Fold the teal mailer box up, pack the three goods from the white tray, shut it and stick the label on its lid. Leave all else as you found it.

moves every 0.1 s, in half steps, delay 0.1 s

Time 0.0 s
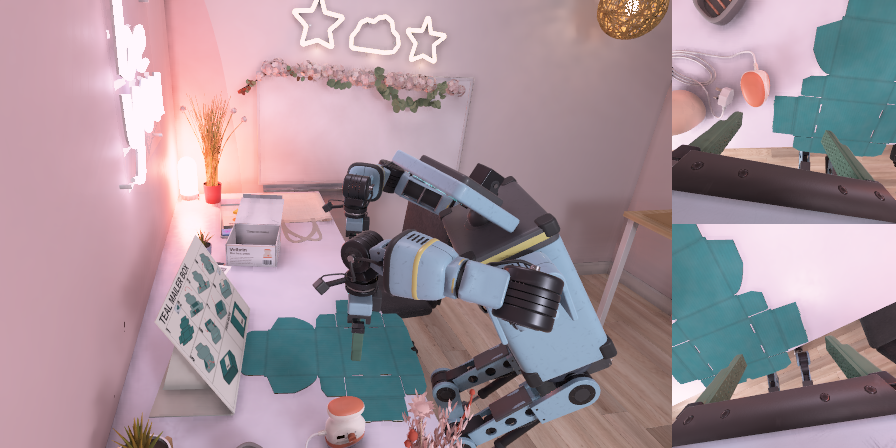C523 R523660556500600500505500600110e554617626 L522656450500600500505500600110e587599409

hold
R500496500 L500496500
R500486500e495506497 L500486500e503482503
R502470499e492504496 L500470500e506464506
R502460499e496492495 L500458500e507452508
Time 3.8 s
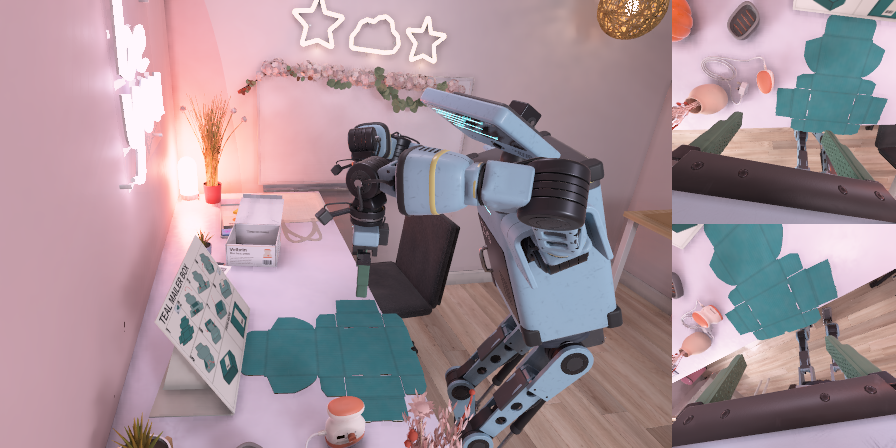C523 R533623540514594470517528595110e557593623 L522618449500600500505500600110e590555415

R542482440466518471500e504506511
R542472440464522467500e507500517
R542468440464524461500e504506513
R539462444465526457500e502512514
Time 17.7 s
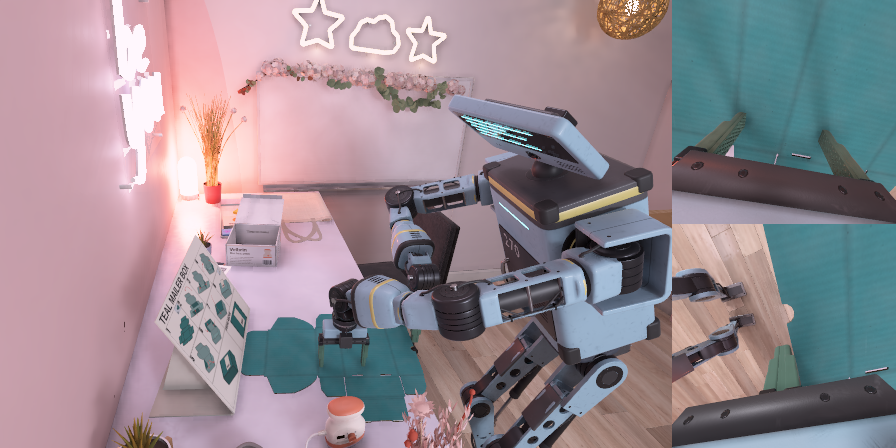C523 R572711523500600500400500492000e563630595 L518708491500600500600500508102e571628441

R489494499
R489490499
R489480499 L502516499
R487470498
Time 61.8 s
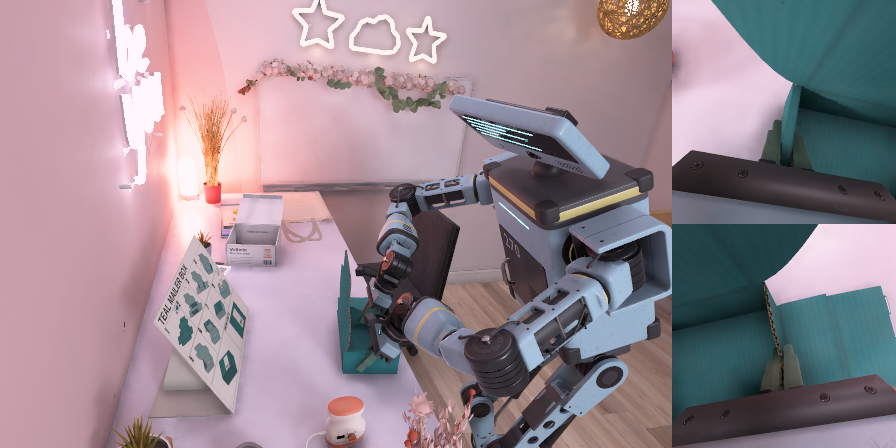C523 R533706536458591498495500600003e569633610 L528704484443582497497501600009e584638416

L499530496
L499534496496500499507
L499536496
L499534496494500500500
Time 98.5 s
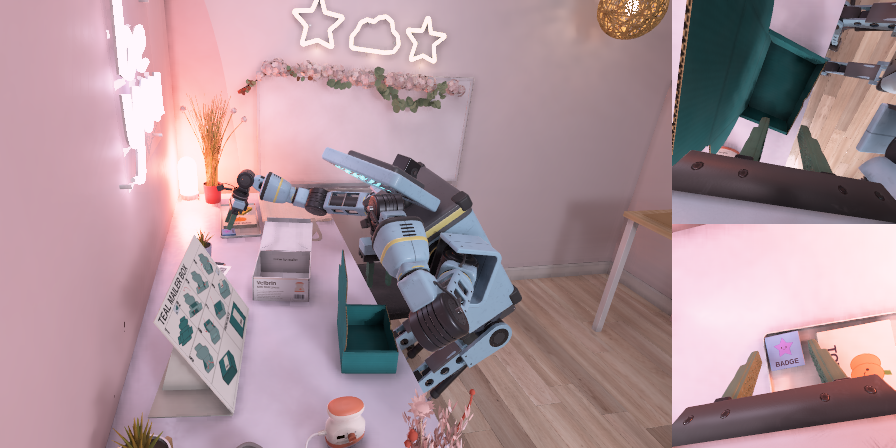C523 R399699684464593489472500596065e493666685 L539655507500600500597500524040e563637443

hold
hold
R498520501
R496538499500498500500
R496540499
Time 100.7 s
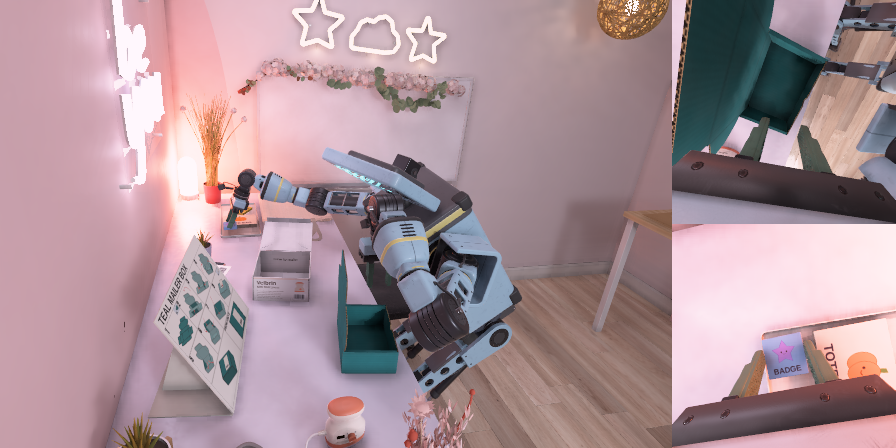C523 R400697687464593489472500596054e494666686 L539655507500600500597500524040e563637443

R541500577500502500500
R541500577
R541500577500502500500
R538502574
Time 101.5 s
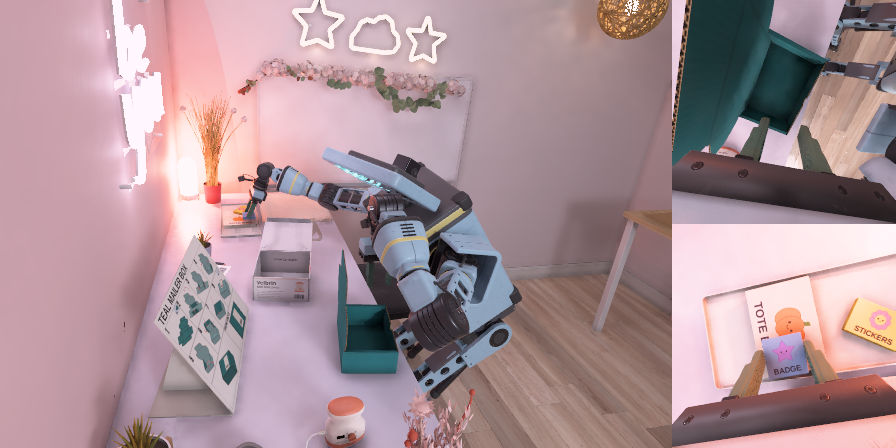C523 R415698715464593490474500596054e507667701 L539655507500600501597500524040e563637443

R501500502
hold
R498502501
R496514501
R495524504500502500514
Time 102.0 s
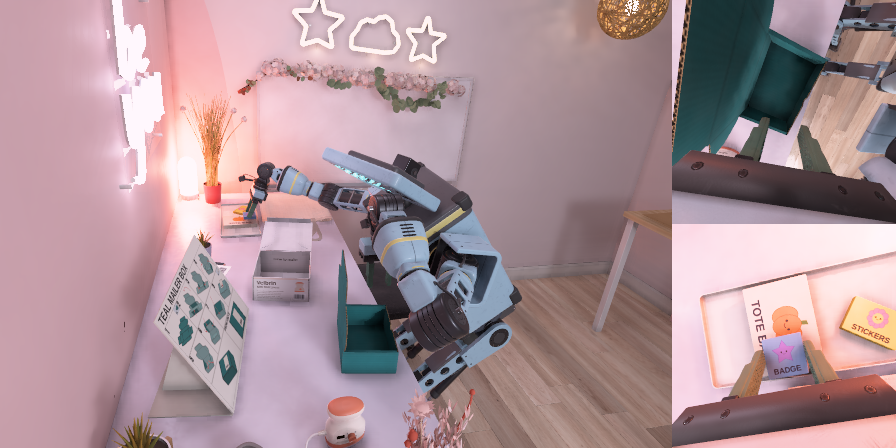C523 R415698715464593490474500596054e507667701 L539655507500600500597500524040e563637443

R497520503
hold
hold
R500496500
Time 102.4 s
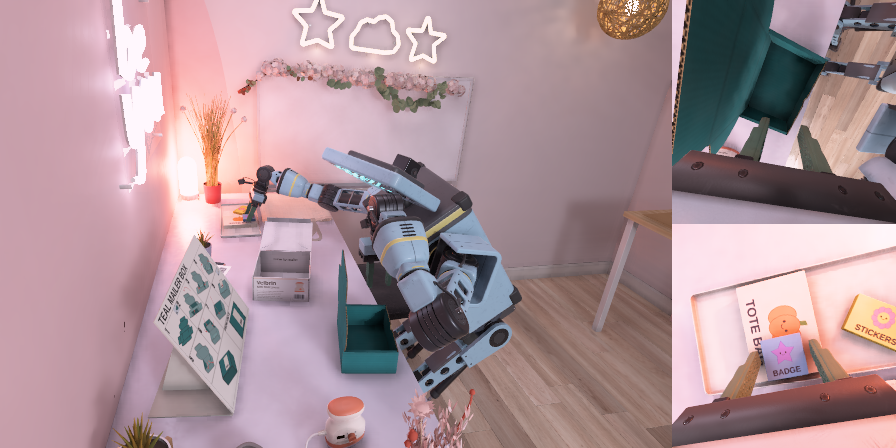C523 R414702716464593490475500597068e507668701 L539655507500600500597500524040e563637443

R500478500
R499462504500502500500
R491468530501514508500
R479486559501530516515e509490510
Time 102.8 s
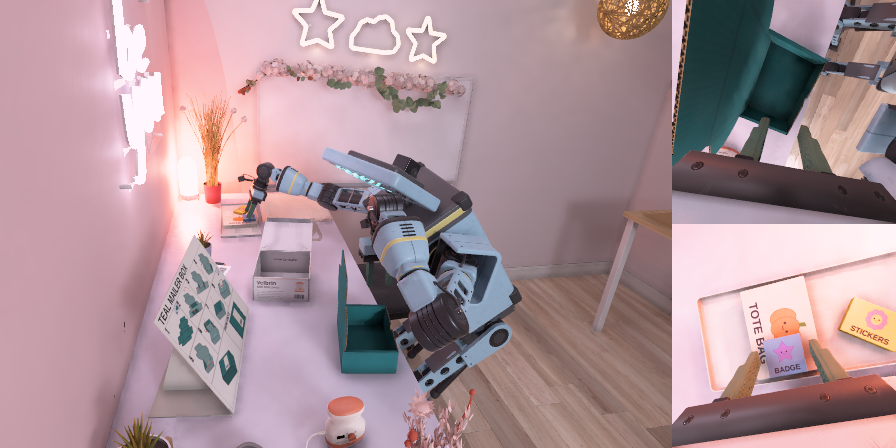C523 R414697716463593490475500597068e506666701 L539655507500600500597500524040e563637443

R472496584501542523500
R469496594500548527524
R466500597501550529500
R467508593501550529508
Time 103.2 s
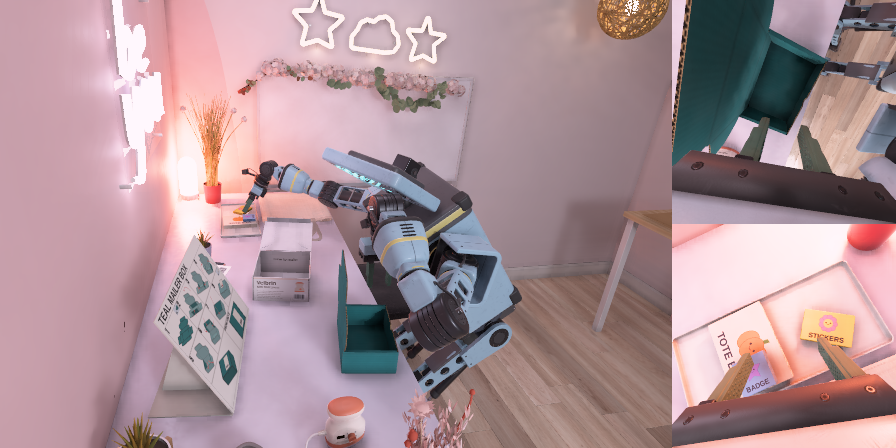C523 R409695732449586503503498600095e507664702 L539655507500600500597500524040e563637443

R471520572502542525500
R480528548502532518500
R488520523504518511500
R494510508
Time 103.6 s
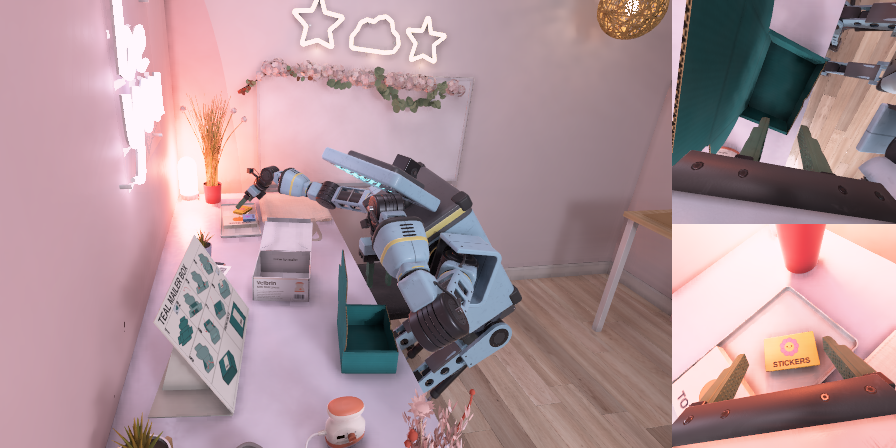C523 R403699748438576521533501594103e505665700 L539655507500600500597500524040e563637443

hold
hold
R498512501
R496526501
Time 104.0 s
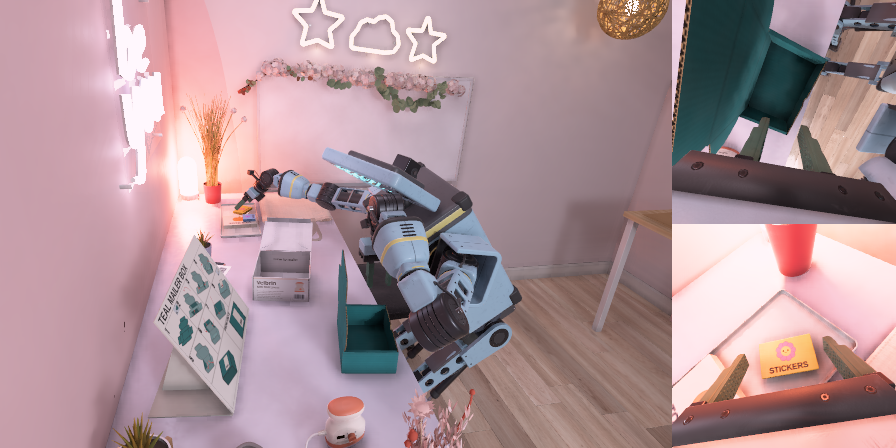C523 R402700749437574524536500593103e505666700 L539655507500600500597500524040e563637443

R494532502
R498530501500500500475
R499518498
hold
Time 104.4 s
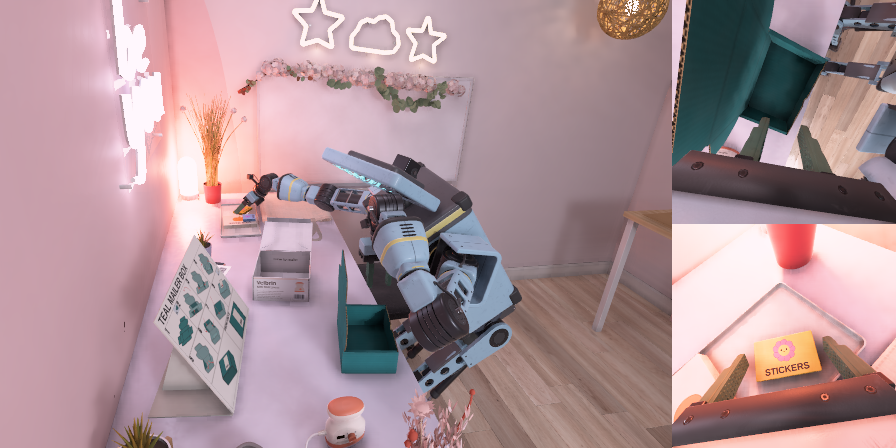C523 R402706749437574524536500593100e503666698 L539655507500600500597500524040e563637443

R500502500
R500500500
R500486500
R499470498500500500494
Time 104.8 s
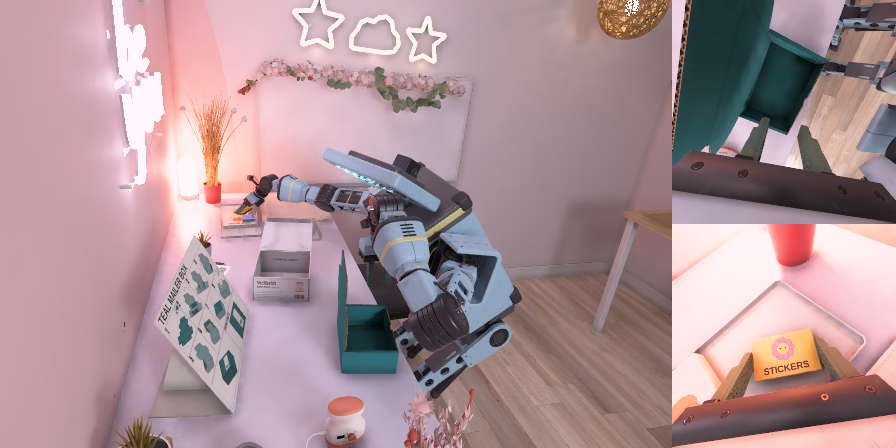C523 R402706749437574524536500593083e503667698 L539655507500600500597500524040e563637443

R496456489500494500500
R493454471500486500500
R486470444500472500500
R479490421500458500500
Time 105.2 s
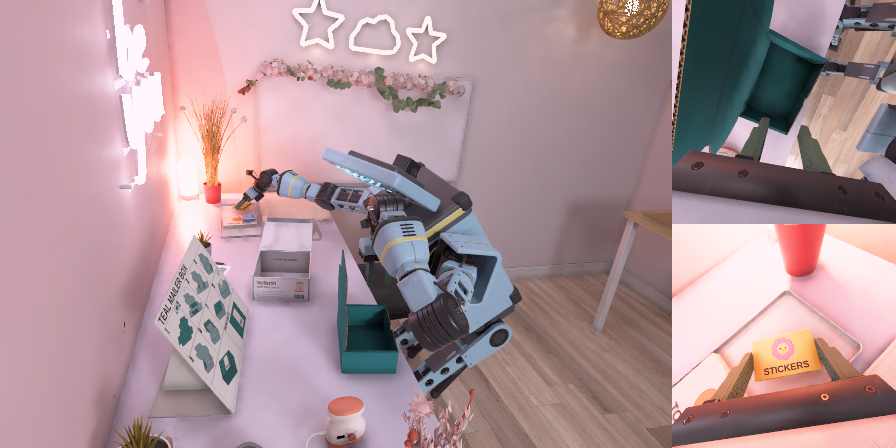C523 R401698746436574521531500595083e504665699 L539655507500600500597500524040e563637443

R475500409498452501500
R476500407498450501500
R478500406500450500500
R482502411500454500500
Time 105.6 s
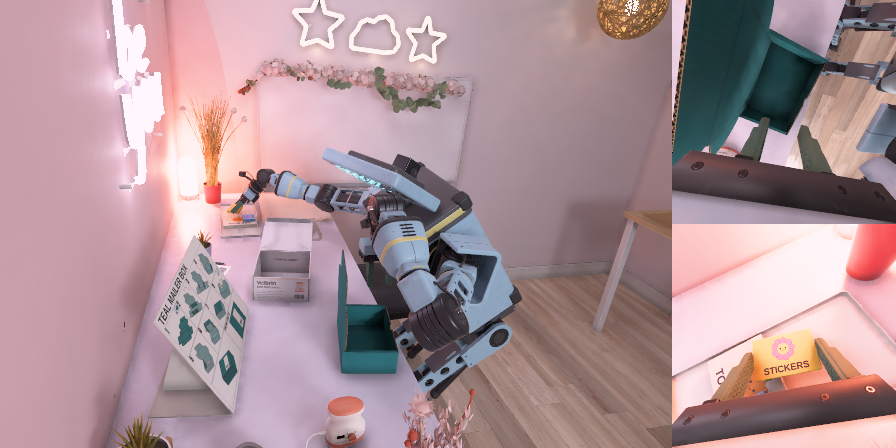C523 R396697728433574498498500600083e502667697 L539655507500600500597500524040e563637443

R496506428500470500500
R508510447500486500500e521528514
R510508474
R503502491
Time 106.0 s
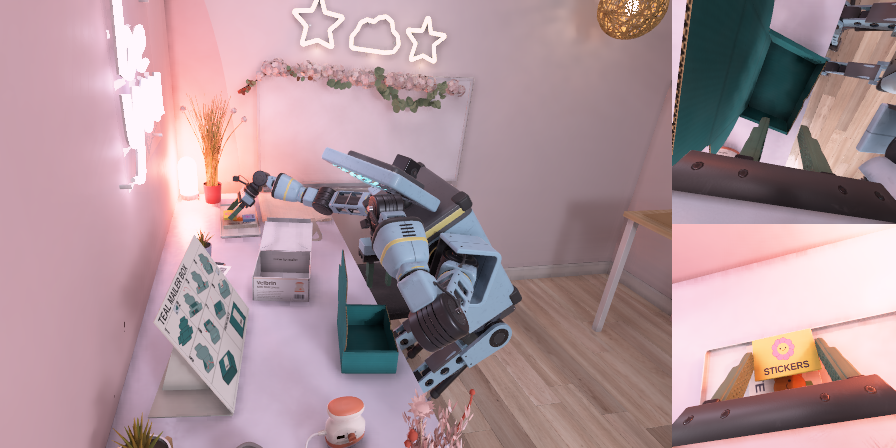C523 R395699712435574483475500597083e502670695 L539655507500600500597499524040e563637443

hold
hold
R500516500
R500528500500500500517
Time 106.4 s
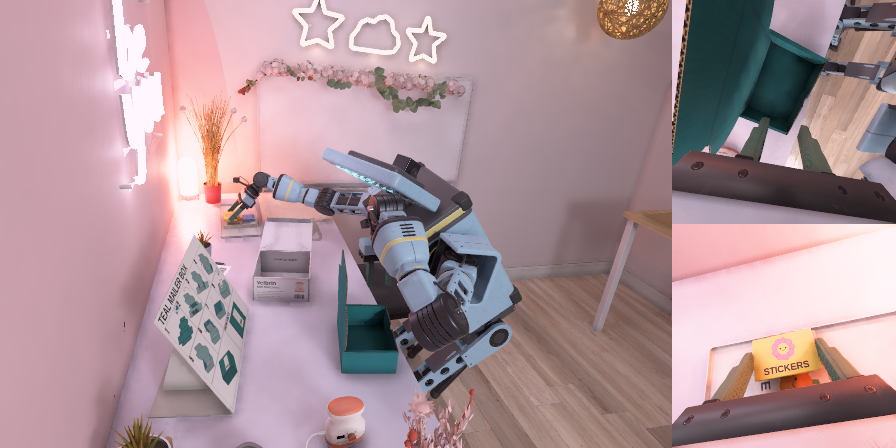C523 R395699711435574483474500597083e503670696 L539655507500600500597500524040e563637443

R500522500
hold
R501504502
R503502501500500500510
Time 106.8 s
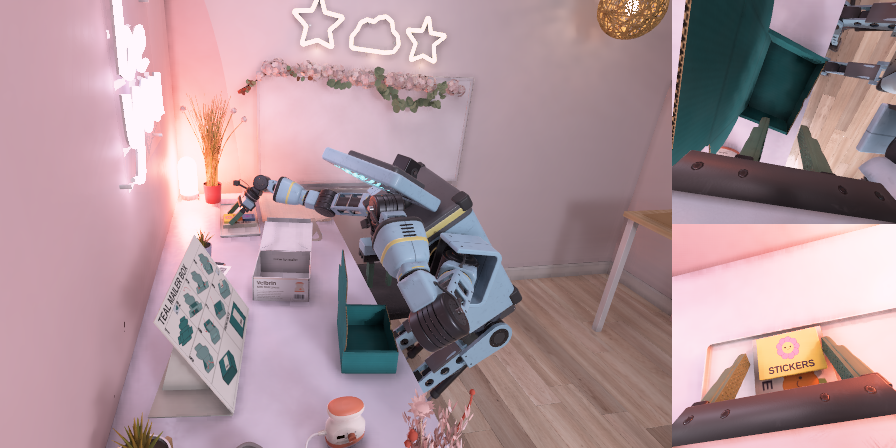C523 R395702711435574483474500597100e503672696 L539655507500600501597500524040e563637443

R508492504
R516480505499500496500
R528478508504500480500
R537488509509500462500
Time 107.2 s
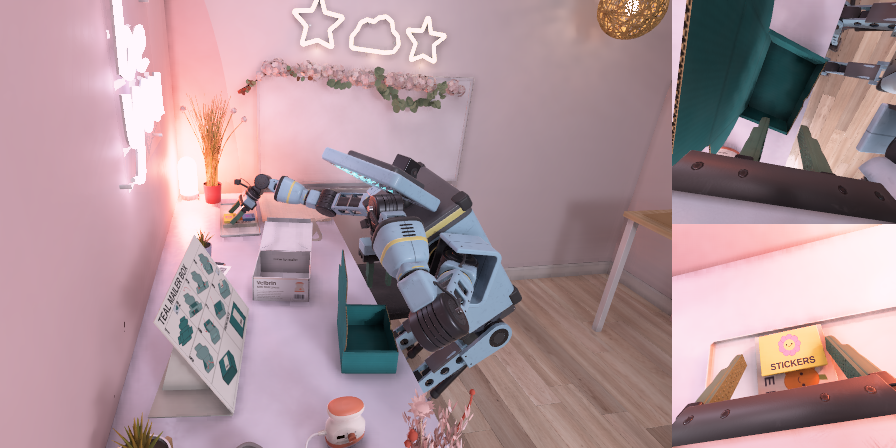C523 R397700711436575483474500597110e505672698 L539655507500600500597499524040e563637443

R538492509513500454500
R538494509513500456500
R527494506507500470500
hold
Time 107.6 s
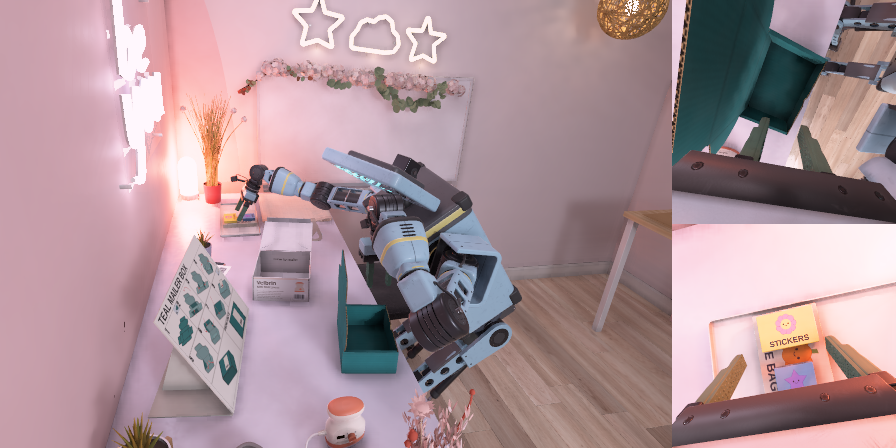C523 R405698713460591489475500597110e498661693 L539655507500600500597500524040e563637443

R502500499501500497500
hold
hold
R496510508497500505500
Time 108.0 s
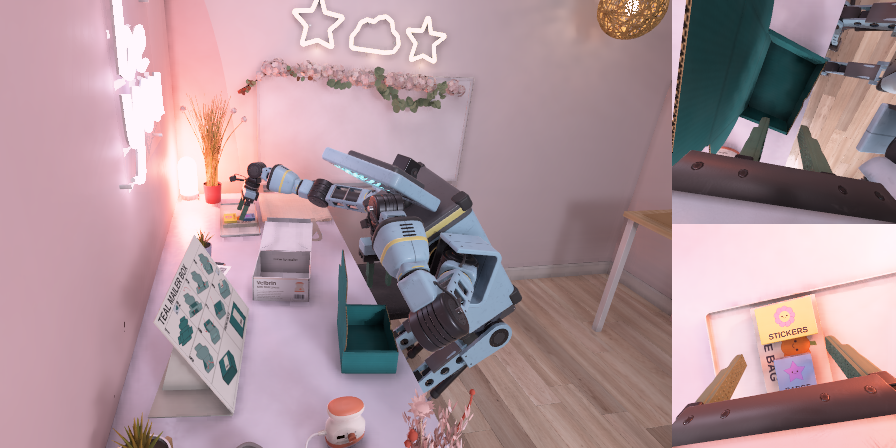C523 R406698714465593490474500597110e496659691 L539655507500600500597500524040e563637443

R492520515497502509500
R494524513499502509500
R497524505
R500532500
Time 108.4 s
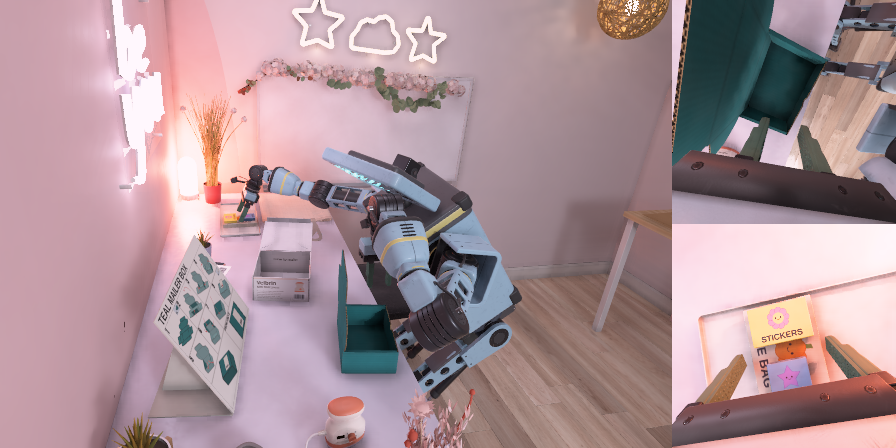C523 R405701716461591490475501597110e497661692 L539655507500600500597500524040e563637443

R500536500
R500526500
hold
hold
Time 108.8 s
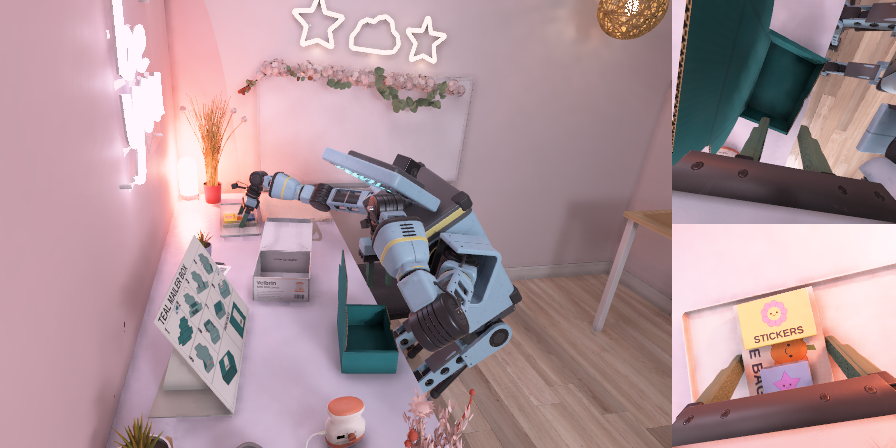C523 R405707716460591490475500597110e498664693 L539655507500600500597500524040e563637443

R500502500499500498488
hold
hold
hold
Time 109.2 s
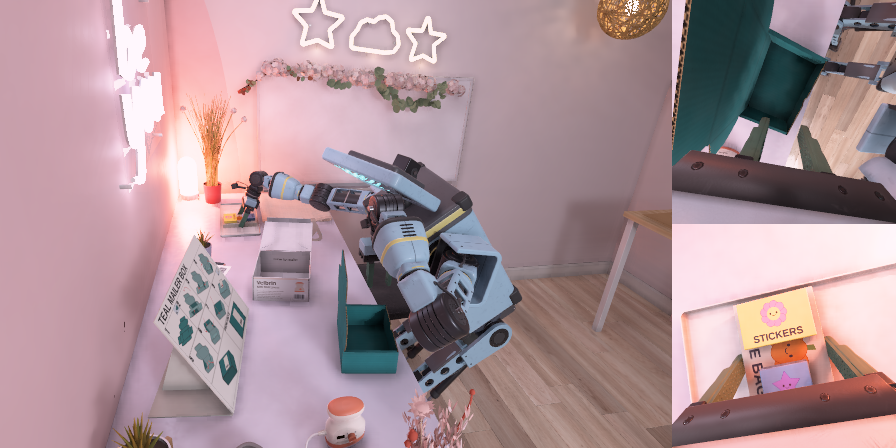C523 R405707716461591490475500597104e498664692 L539655507500600500597500524040e563637443

R501500497
R501488497
R502472499
R504450499
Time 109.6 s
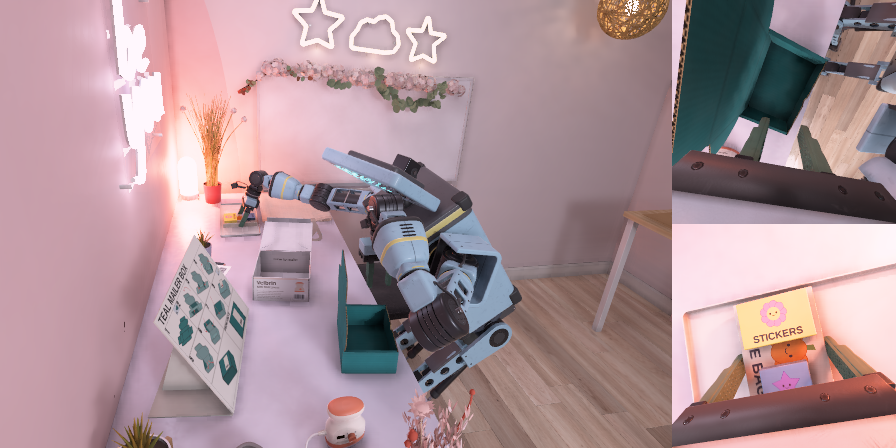C523 R405706716461591490475500597104e498664692 L539655507500600500597499524040e563637443

R512438498
R529440491
R544452482
R550464480
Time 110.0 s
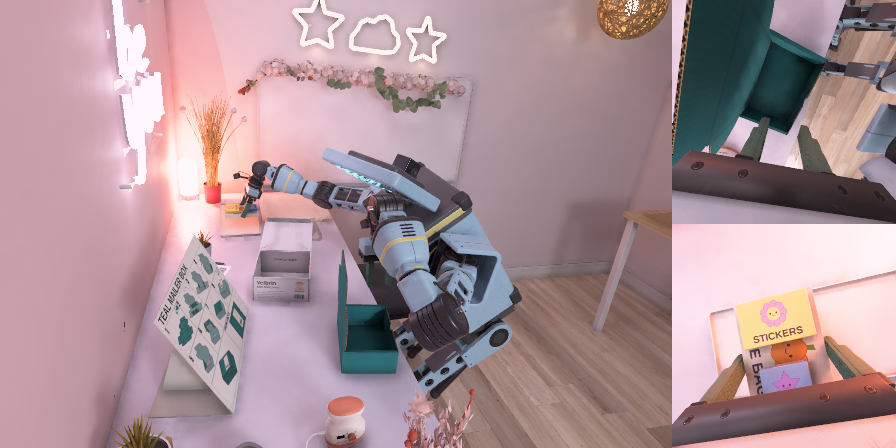C523 R410694714461591490475500597103e501663696 L539655507500600501597500524040e563637443

R548472480498498501500e548506545
R535482485
R517492493
R503498497
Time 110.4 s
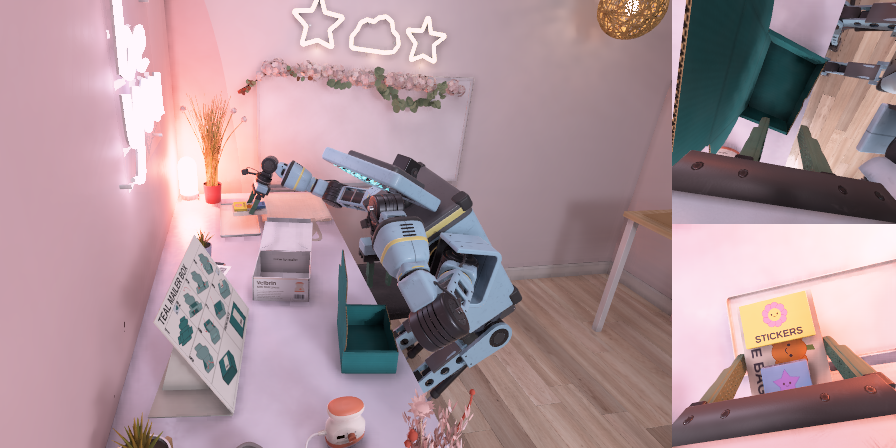C523 R418689710461591490475500597104e511665706 L539655507500600501597500524040e563637443

hold
hold
R500496500 L502498499
R500486500e499492496 L502488499499500503500e503486501
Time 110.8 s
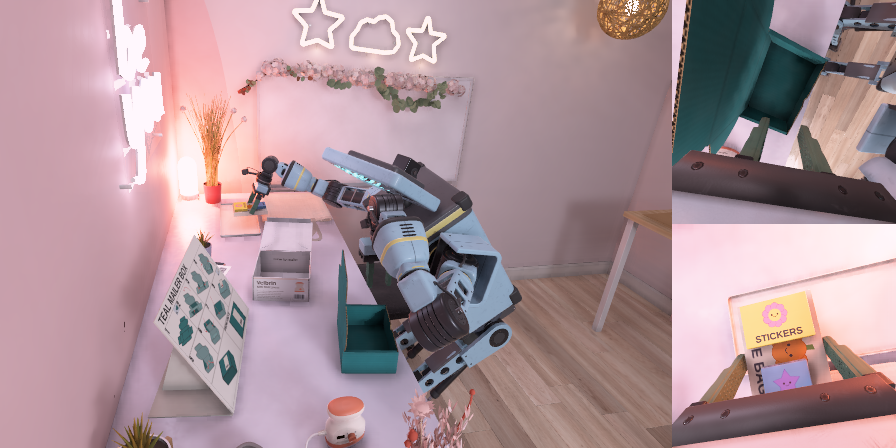C523 R418689710461591489475500597103e511665706 L539655507500600500597500524040e563637443

R500474500e498482492 L500476500e504474501
R500462500e498472492 L501464502e505462503
R500454500e495468491 L503456501e503458503
R500450500e495466491 L502452499e501458504
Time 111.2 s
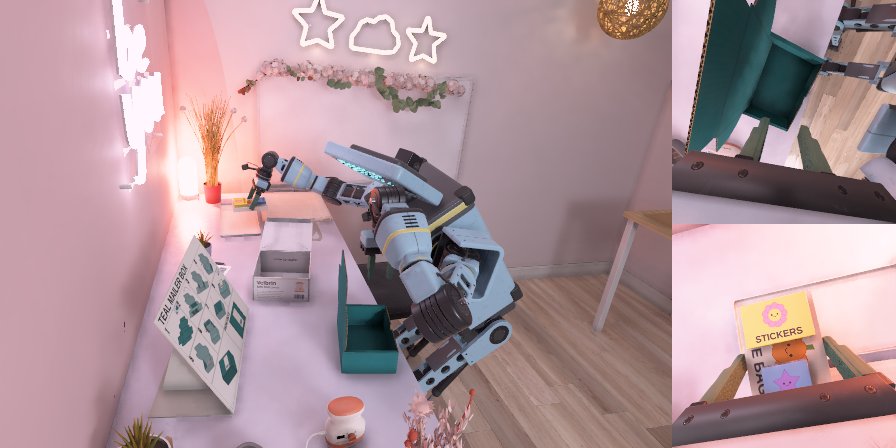C523 R418682710461591489475500597103e511662705 L539649507499600500597501524040e564632443

R500456500501500502500e498468492 L500460500e503464503
R500460500e500464494 L500462500e505462503
R500458500e498460494 L500460500e507458502
R500456500e498460494 L500458500e507456502
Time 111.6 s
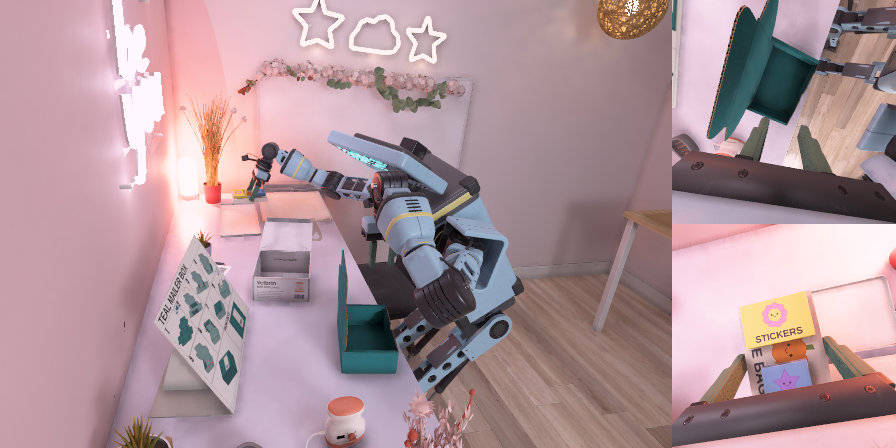C523 R418672710460591490475500597103e510654703 L539639507499600500597501524040e564623444

R500460500e498462494 L499460498e507460502
R500458500e498460494 L500458500e505460503
R500460500e498462494 L500462500e507460502
R500462500e498464494 L500464500e507462502
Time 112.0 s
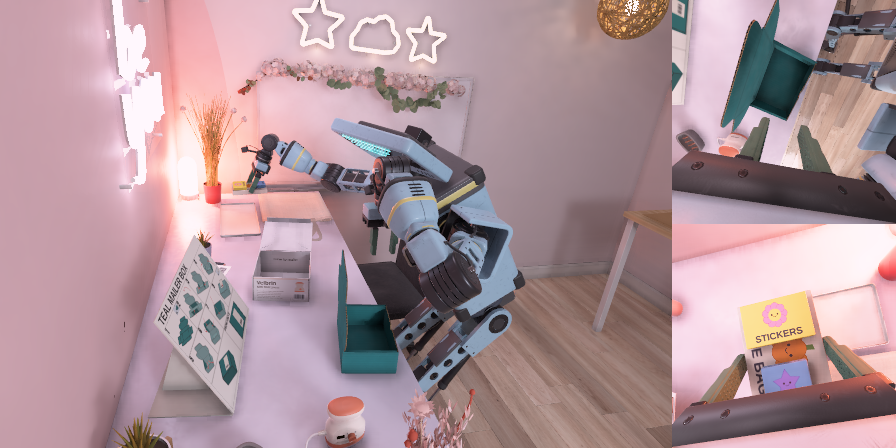C523 R418663710460591490475500597103e509645702 L539630507499600500597501524040e566614445

R499464498498500501500e501464496 L500464500e504466501
R502460499e501462496 L500462500e505464503
R502458499e500460494 L500460500e507460502
R500458500e499456492 L502460499e507460502
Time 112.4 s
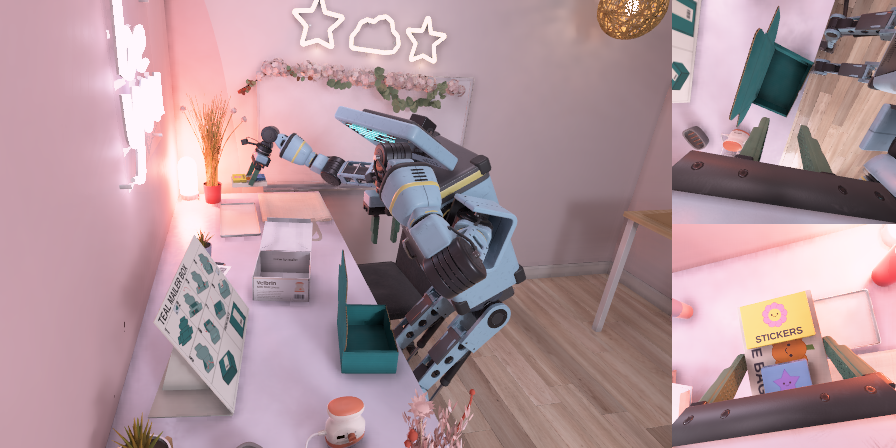C523 R418655710460591489475501597103e509637701 L539622507499600500597501524040e567606445

R500456500e499452492 L502456499e507456502
R500456500e499452492 L500456500e509454503
R500464500e499456492 L500462500e508460504
R500476500e501462489 L499474498e511468501
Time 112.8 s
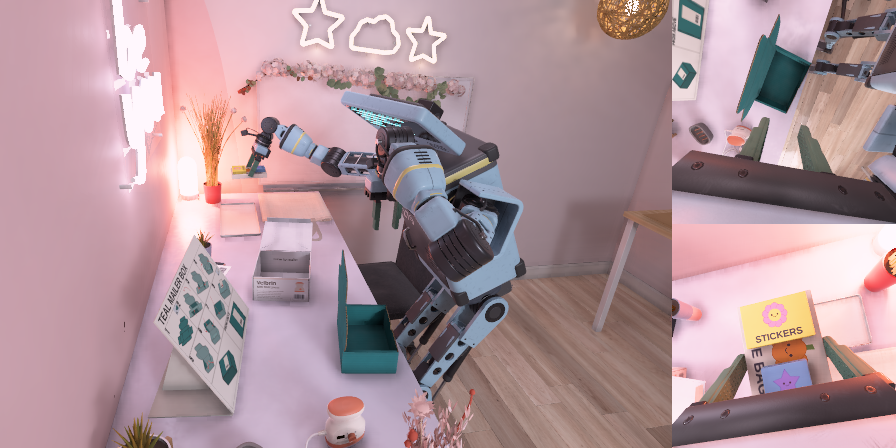C523 R418646710460591489475501597103e509627699 L539613507499600500597501524040e569596446

R500488500501500497500e501474491 L497488499e511478501
R502500499e500490494 L497498499499500498500
L500502500
hold
